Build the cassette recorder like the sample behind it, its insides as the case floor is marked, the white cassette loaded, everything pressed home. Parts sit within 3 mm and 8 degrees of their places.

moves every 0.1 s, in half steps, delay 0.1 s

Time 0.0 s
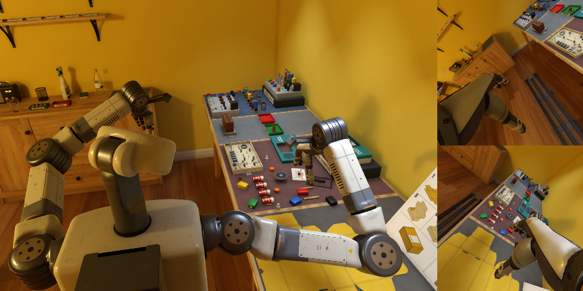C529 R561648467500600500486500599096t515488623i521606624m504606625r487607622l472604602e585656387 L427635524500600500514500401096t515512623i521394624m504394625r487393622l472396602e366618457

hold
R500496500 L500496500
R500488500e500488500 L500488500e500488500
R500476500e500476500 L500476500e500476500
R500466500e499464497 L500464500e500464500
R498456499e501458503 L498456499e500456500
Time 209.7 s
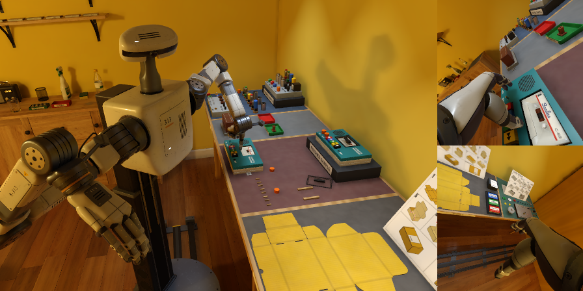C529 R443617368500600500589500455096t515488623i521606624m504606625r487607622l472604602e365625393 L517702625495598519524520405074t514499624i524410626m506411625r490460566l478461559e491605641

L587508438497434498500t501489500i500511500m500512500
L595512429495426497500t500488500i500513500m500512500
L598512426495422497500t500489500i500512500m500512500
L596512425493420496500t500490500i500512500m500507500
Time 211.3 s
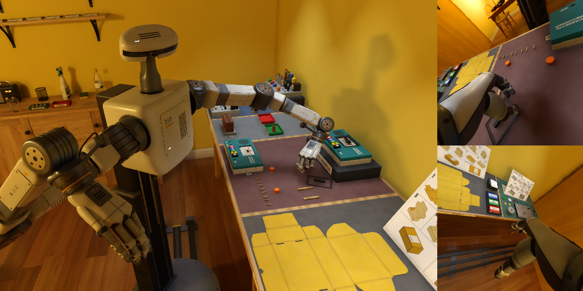C529 R444617368500600500589500455096t515488623i521606624m504606625r487607622l472604602e364625394 L590710567497600498573504568023t515472624i523434625m506434625r490460566l479461559e542629597

L568512449503444495500
L548508465505460496500
L531508479504474498500
hold
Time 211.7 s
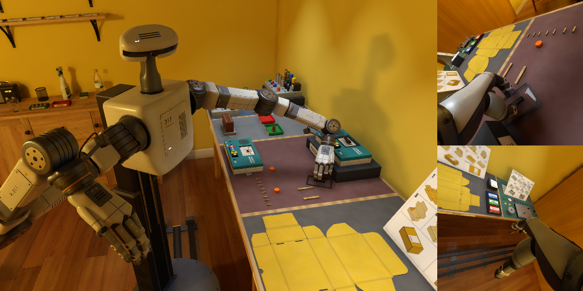C529 R444617368500600500589500455096t515488623i521606624m504606625r487607622l472604602e364625394 L605712555499600500539500592023t515472624i523434625m506434625r490460566l479461559e545633587

L504504501
hold
hold
hold
L499500502
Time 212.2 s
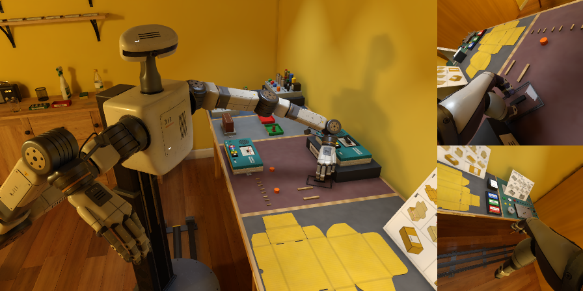C529 R444617368500600500589500455096t515488623i521606624m504606625r487607622l472604602e364625394 L606713555500600500536500593023t515472624i523434625m506434625r490460566l479461559e545634586

L498502503
L497504505
L495508504
L496512502
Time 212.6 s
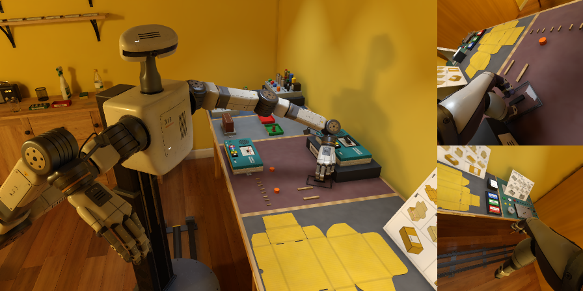C529 R444617368500600500589500455096t515488623i521606624m504606625r487607622l472604602e364625394 L605713556500600500536500593023t515472624i523434625m506434625r490460566l479461559e545634586

L499516502
L500518500
L500518500
L500512500
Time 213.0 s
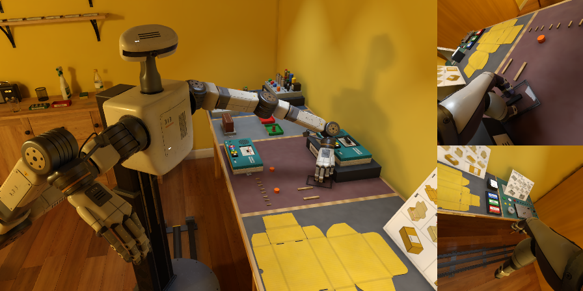C529 R444617368500600500589500455096t515488623i521606624m504606625r487607622l472604602e364625394 L605716556500600500536500593023t515472624i523434625m506434625r490460566l479461559e545635585

L500508500t500496500i500503500m500504500
hold
Li500504500m500504500
Lt500497500i500504500m500505500
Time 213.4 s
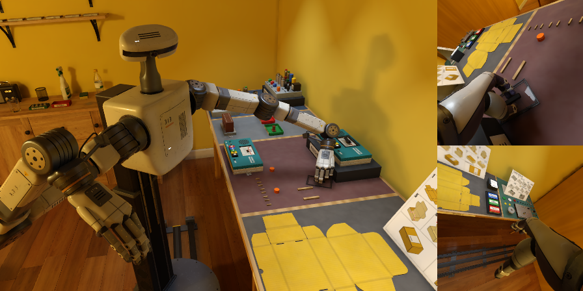C529 R444617368500600500589500455096t515488623i521606624m504606625r487607622l472604602e364625394 L605718556500600500536500593017t515469624i523436625m506437625r490460566l479461559e545637583

Li500504500
Lt500497500i500504500m500505500
Lt500497500i500504500m500505500
Lt500502500i500504500m500499500
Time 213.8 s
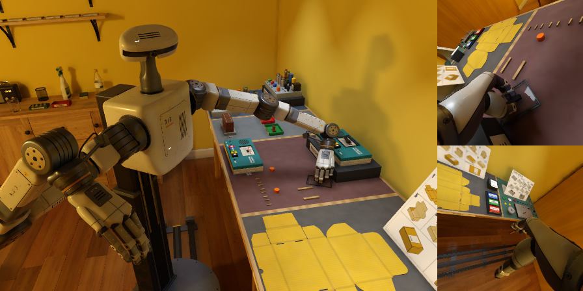C529 R444617368500600500589500455096t515488623i521606624m504606625r487607622l472604602e364625394 L605718556500600500536500593010t515467624i524441625m506442626r490460566l479461559e545637583

Lt500499500i500499500m500501499
Lt500493498i500501499m500504498l500500499
Lt501487496i499504498m500507497r500500497l500500498
Lt501486495i499506498m499507497l501500497
Lt501487496m499507497r500500497
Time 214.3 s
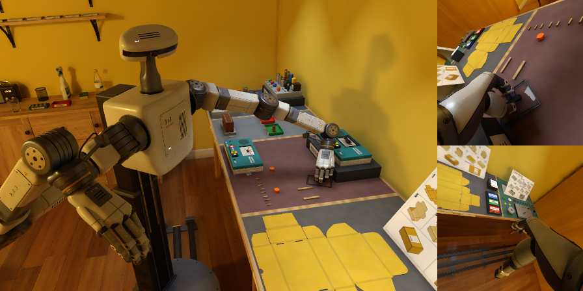C529 R444617368500600500589500455096t515488623i521606624m504606625r487607622l472604602e364625394 L605718556500600500536500593008t516466624i524442625m507443625r490460565l479461558e545637583

L500496500i499506498r500500497l501500497
L500492500
L500484500r499500497l500500498
L498476499r499500497l500500498
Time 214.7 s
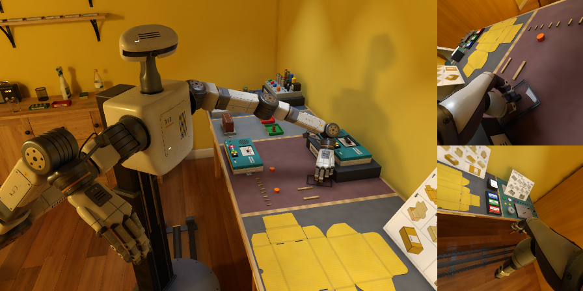C529 R444617368500600500589500455096t515488623i521606624m504606625r487607622l472604602e364625394 L605717556500600500536500593007t516465624i524442625m506443625r491460561l480461555e545636584

L496468502e499468531
L490464508498502499500e495466540
L475466519498510499500r500499498l500499499
L459472533500516500500
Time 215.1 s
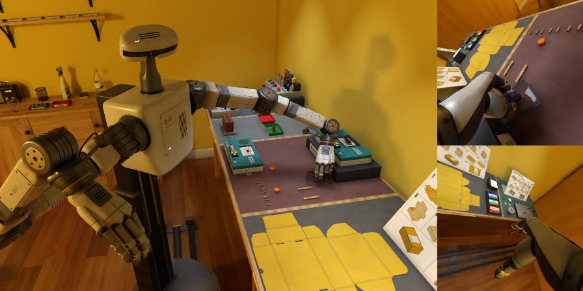C529 R444617368500600500589500455096t515488623i521606624m504606625r487607622l472604602e364625394 L605712556500600500536500593007t516465624i524442625m506443625r490460558l479461553e544631590

L438478550500524500500
L421484565500530500500r500499499l500499499
L408488573500536500500
L404490575501538503500
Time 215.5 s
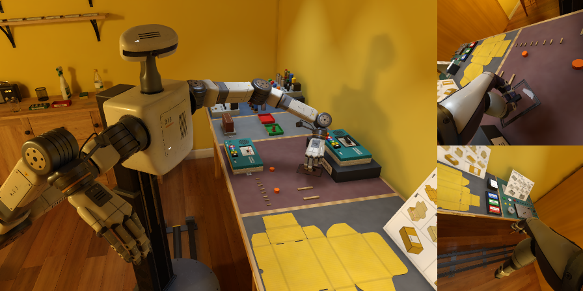C529 R444617368500600500589500455096t515488623i521606624m504606625r487607622l472604602e364625394 L593707565501600500550500586007t516465624i524442625m506443625r490459557l479460552e538625605

L402492574501538503500t500488496r500498499l500499499
L403492577499538502500
L403492577499538502500
L403492577499538502500
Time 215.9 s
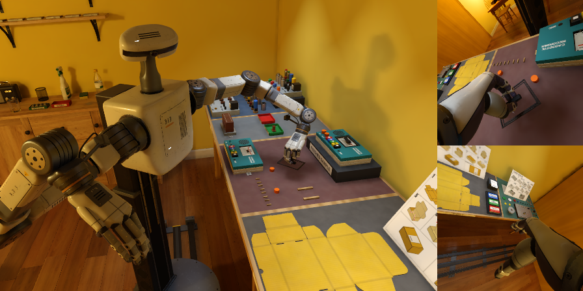C529 R444617368500600500589500455096t515488623i521606624m504606625r487607622l472604602e364625394 L574705581501600500571499570007t515465624i524442625m506443625r490457556l478458551e527620620

L400492578502540501500
L403490577502540501500
L403490577502538501500
L404492575499538502500
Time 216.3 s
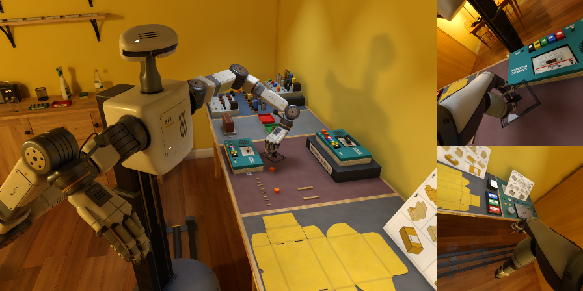C529 R444617368500600500589500455096t515488623i521606624m504606625r487607622l472604602e364625394 L556703594501600500586499552007t515465624i524442625m506443625r490457556l478458550e513614631

L406492572499536502500
L413494569501534503500e431476531
L428498558502528501500
L446502541502522501500
